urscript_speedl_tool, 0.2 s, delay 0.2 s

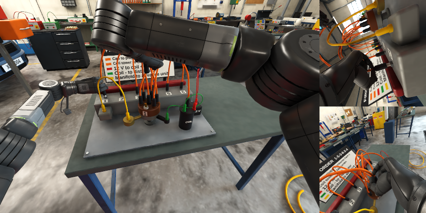R -49 146 465, -30 64 71, 92 1 39, 0, tips 18 36 106, 19 54 108, 7 45 62, -10 44 55, -22 42 50. L -294 334 633, 26 29 92, -96 14 23, 0, tips 18 -37 106, 19 -54 108, 7 -46 62, -10 -43 56, -22 -42 51. Base. Head 0 30. Camera 501, 0 60 80, 100 0 0

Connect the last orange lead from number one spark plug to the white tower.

speedl(in_tool([0.002, -0.002, 0.000, 0.00, 0.00, 0.00]), a=5) # right
rq_move(254) # right
set_thumb([0.000, 0.000, 0.000]) # right
set_index([0.000, 0.000, 0.000]) # right
set_middle([0.000, 0.000, 0.000]) # right
set_ring([0.000, 0.000, 0.000]) # right
set_little([0.000, 0.000, 0.000]) # right
speedl(in_tool([0.028, 0.005, 0.007, 0.00, 0.00, 0.00]), a=5) # left
rq_move(254) # left
set_thumb([0.002, -0.005, -0.005]) # left
set_index([-0.001, 0.005, -0.004]) # left
set_middle([0.000, 0.001, 0.006]) # left
set_ring([0.000, 0.005, 0.010]) # left
set_little([0.005, 0.005, 0.006]) # left
set_base([0.000, 0.000, 0.00])
set_head([0.00, 0.00])
